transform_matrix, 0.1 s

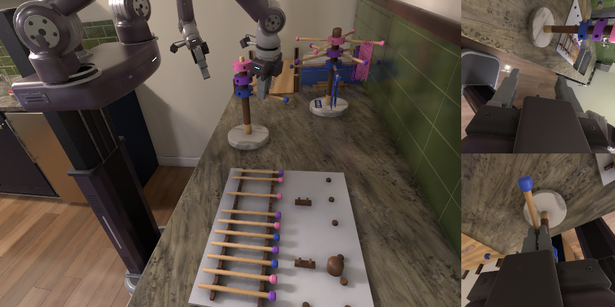R 496 36 191, -14 20 -97, -51 -85 -11, 8. L 258 266 203, 37 -67 -64, 12 -65 75, 66. Base. Camera 537 -739 508, -18 80 -57, 98 14 -11
right matrix: 0.850 -0.509 -0.137 0.496 -0.478 -0.854 0.203 0.036 -0.220 -0.107 -0.970 0.191; gripper: 0.008
left matrix: 0.919 0.119 0.375 0.258 0.356 -0.655 -0.666 0.266 0.166 0.746 -0.645 0.203; gripper: 0.066
base: 0.000 0.000 0.000

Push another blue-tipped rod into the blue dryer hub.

right matrix: 0.850 -0.507 -0.141 0.495 -0.476 -0.855 0.206 0.037 -0.226 -0.108 -0.968 0.191; gripper: 0.000
left matrix: 0.920 0.119 0.374 0.258 0.356 -0.655 -0.666 0.266 0.166 0.746 -0.645 0.203
